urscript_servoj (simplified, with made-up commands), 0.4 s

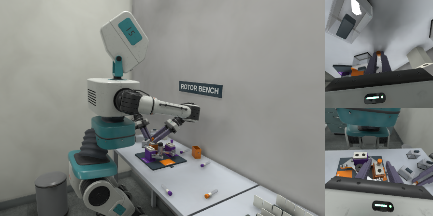R joints 79 11 -99 70 -45 94 69, 311 13 798, -79 21 -58, 25 97 1, 54. L joints 66 77 -98 122 -98 34 -24, 384 206 714, 25 -52 -82, 90 43 0, 15. Torso joints 263. Base. Camera -306 -1068 1232, 52 84 -18, 85 -52 3
right: servoj([1.3725, 0.1967, -1.7199, 1.2139, -0.7871, 1.6382, 1.2054])
right: rq_move(147)
left: servoj([1.1572, 1.3415, -1.7087, 2.1332, -1.7087, 0.5943, -0.4154])
left: rq_move(224)
set_torso([0.263])
set_base([0.000, 0.000, 0.0000])

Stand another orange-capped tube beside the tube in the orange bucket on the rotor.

right: servoj([1.3871, 0.2079, -1.7106, 1.2336, -0.7819, 1.6410, 1.2108])
left: servoj([1.1687, 1.3525, -1.6973, 2.1484, -1.6988, 0.6130, -0.4121])
left: rq_move(232)
